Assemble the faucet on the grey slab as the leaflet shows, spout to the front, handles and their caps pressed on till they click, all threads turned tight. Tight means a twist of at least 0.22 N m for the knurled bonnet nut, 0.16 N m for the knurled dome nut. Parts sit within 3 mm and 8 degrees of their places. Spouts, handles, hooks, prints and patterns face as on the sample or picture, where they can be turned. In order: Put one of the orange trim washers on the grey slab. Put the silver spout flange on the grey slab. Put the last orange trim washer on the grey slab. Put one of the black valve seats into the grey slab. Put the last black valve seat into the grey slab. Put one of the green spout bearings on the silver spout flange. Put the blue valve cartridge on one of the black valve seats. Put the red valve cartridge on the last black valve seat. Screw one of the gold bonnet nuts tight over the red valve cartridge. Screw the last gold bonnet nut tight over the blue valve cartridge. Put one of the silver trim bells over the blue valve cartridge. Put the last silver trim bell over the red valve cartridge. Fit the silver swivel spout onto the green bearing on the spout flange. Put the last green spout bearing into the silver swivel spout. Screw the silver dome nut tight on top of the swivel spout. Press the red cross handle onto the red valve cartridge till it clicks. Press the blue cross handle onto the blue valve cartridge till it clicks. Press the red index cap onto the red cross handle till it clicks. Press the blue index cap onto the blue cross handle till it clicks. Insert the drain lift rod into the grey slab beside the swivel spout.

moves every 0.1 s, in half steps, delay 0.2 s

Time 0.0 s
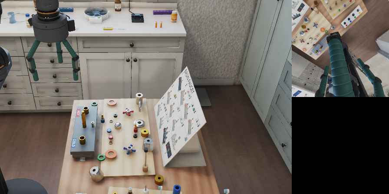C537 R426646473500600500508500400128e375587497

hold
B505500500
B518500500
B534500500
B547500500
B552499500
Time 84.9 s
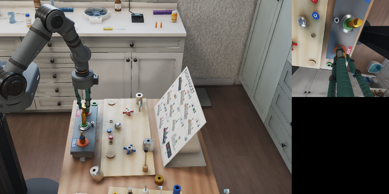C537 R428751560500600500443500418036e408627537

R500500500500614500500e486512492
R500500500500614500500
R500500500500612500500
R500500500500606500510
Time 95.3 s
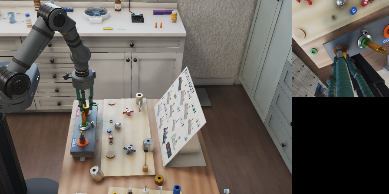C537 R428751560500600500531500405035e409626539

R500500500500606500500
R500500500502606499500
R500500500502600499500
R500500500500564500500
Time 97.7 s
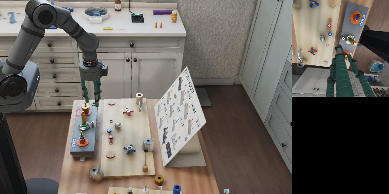C537 R444729543502600499453500412051e405615521

R575498417497436495500e527518458
R576498419497434495500
R575498417497434495500
R576498419494436494500
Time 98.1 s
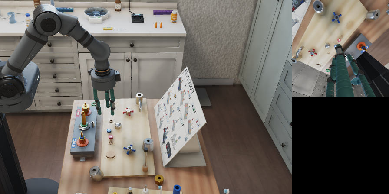C537 R460728526505600500498500400051e412617512

R577498421494436494500
R575498422493436495500
R573498418493436495500
R575498417493436495500
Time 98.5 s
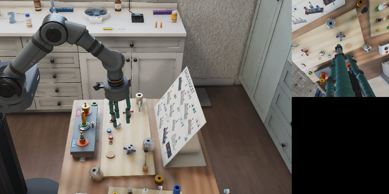C537 R476728509507600501544498410051e420622504

R576498419493436495500
R577498421490436494500
R576498419490436494500
R576496419493436495500
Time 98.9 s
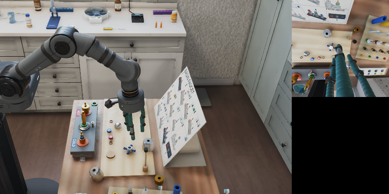C537 R493727491510600501580492441051e430629496

R574500420493436495500
R568512425492436493500
R561528437492440493500
R545554454494462494500
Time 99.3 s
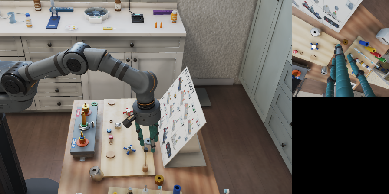C537 R508727474512599501598488484051e442641488

R528578473496486497500
R516596487
R507604496
R503598498e502560495
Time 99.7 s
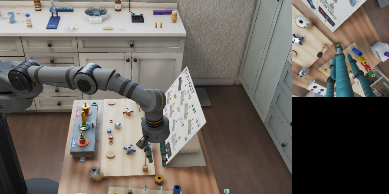C537 R516740466514599502599486507051e450659484

R503582501
R502552499
R503524501
hold
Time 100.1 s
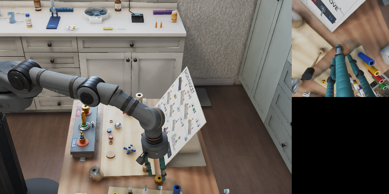C537 R516760465514599501599486507051e452672484

hold
R500500500
hold
hold
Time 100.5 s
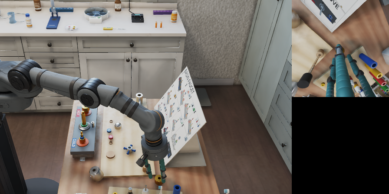C537 R517761465514599501599485507051e452674484

hold
R502516503
R506532506
R507536505
R505528502
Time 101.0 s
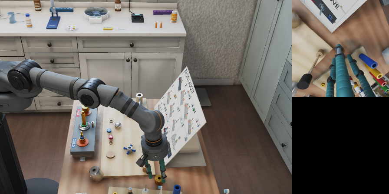C537 R517762466515599501599485507051e452675484

R503516501499498498500
R502506499499498498476
R501500497500500500500
R500500500500502500500
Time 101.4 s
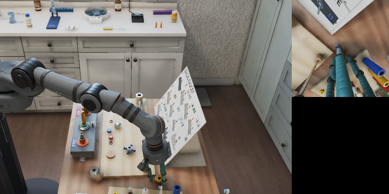C537 R518768467515599501599485508051e453681485

R501500502
hold
hold
hold
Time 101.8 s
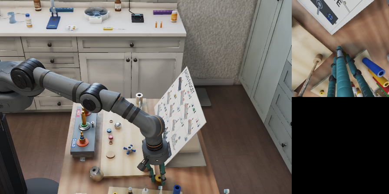C537 R518768467515599501599485507037e453681485

R500480500
R500454500
R499422498
R498402501
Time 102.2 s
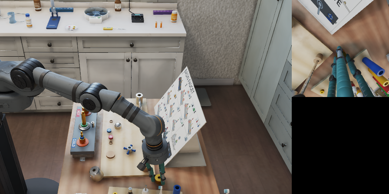C537 R518767467515599501599485507036e453679485

R498392501
R499394503
R497396502
R490400506
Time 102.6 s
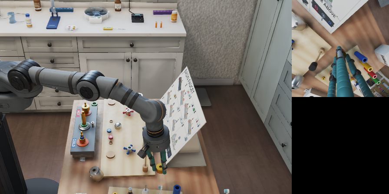C537 R518747466516599501599484507035e452665485

R474418515501498502500e471436502
R455442525501494502500
R432472533501492502500
R414492543503492501500
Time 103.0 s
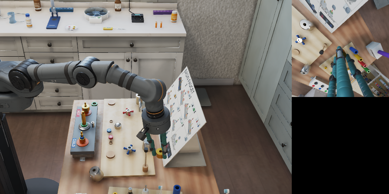C537 R516727468515599501599485508035e448651486

R406506550501492502500
R403514552501490502500
R403518552502490503500
R405516551502490503500
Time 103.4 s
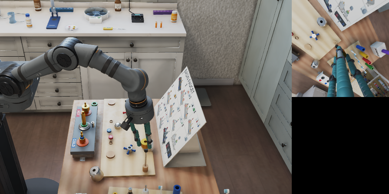C537 R499724476516599501598484513035e432634487

R405516551502490503500
R405516551501492502500
R404514549501492502500
R404514549502490503500
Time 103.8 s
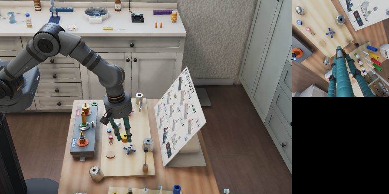C537 R479727486515599502597484520035e418623490

R405516548502490503500
R406516550501492502500
R406514550501492502500
R408514549502490503500e450486516
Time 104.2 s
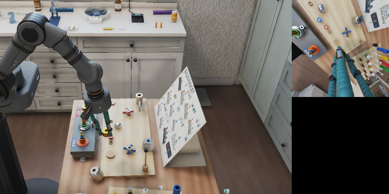C537 R458731497515599504595484526035e405617494

R416512542502490503500
R431510536501494502500
R458508523501496502500
R481504511
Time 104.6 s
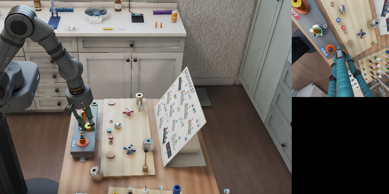C537 R439734507515599505593485533035e394613498

hold
hold
R500500500
hold
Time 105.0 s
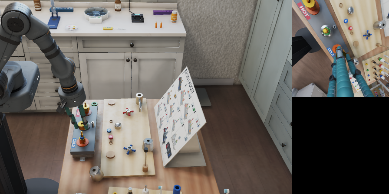C537 R433735510514599505593485534035e391612500

hold
hold
hold
R496508493497500511500
R492516486495500519500
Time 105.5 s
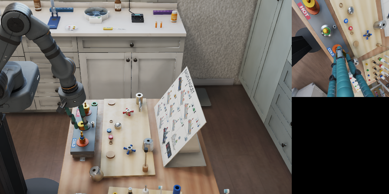C537 R433735510514599505593485534035e391612500

R498522488494500515500
R499524494
R497520499500500500500
R498518501
